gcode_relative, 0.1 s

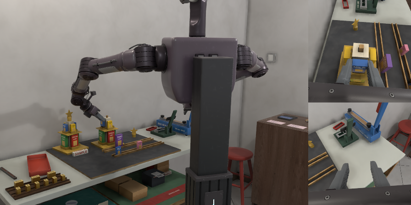R 466 -145 230, 79 -9 -60, -11 -99 0, 43. L 634 349 179, 30 -67 -68, -91 -41 0, 29. Base. Camera -1244 564 653, 94 -27 -19, -27 -96 1

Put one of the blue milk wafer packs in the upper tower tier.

T2 G91 G1 X-0.5 Y0.4 Z-4.3 A0.0 B0.0 C0.0 S27.0
